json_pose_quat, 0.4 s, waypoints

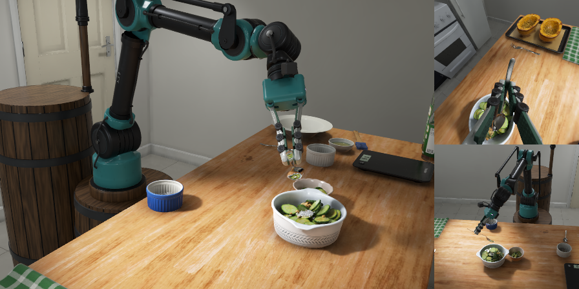R 934 -318 209, 39 -55 -74, -91 -35 -22, 9. Camera 1191 -1053 499, -47 82 -34, 86 51 4
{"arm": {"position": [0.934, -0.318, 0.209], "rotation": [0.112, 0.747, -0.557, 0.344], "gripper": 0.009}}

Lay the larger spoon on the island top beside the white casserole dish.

{"arm": {"position": [0.905, -0.335, 0.151], "rotation": [0.032, 0.798, -0.590, 0.117], "gripper": 0.000}}
